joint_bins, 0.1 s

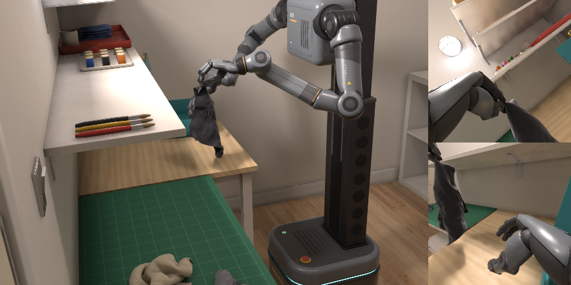R joints 12 65 -51 114 31 -11 67, 508 -136 918, 2 64 -77, 98 14 15, 54, tips 16 11 124, 27 82 125, 6 82 125, -16 83 121. L joints 2 30 -29 131 -13 -45 39, 557 106 1122, 64 -19 -74, -71 20 -67, 0, tips 15 -46 121, 24 -55 124, 6 -55 123, -13 -50 121. Torso joints 757. Base. Camera 970 1757 1581, -24 -90 -38, -96 28 -6

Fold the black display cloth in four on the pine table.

128 128 128 128 128 128 128 145 128 128 128 128 128 128 128 128 128 128 128 128 128 128 128 128 128 128 128 0 128 128 128 128 128 128 128 128 128 128 128 128 128 128 128 128
